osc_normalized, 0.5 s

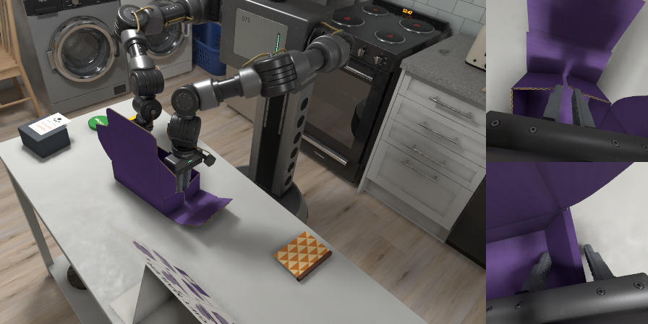R 651 -102 35, 40 -1 -92, -2 -100 0, 55. L 637 115 75, 8 0 -100, 100 -2 8, 18. Camera 1252 735 918, -63 -42 -65, -61 79 8

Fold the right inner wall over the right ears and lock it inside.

[0.013, -0.097, -0.006, -0.002, 0.004, 0.010, 1.00, 0.000, 0.000, 0.000, 0.000, 0.000, 0.000, 0.66]
